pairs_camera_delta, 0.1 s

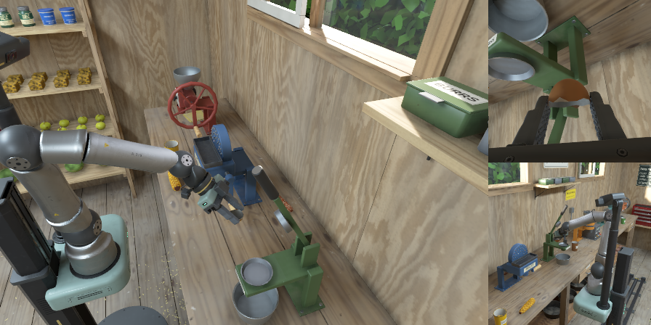R -21 154 912, 69 67 28, 24 -57 79, 43. Camera 1797, 0 -81 -59

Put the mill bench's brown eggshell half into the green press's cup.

position x=+16 y=+39 z=-25 rotation rx=+0.0 ry=-2.2 rz=-2.9 grip=-3
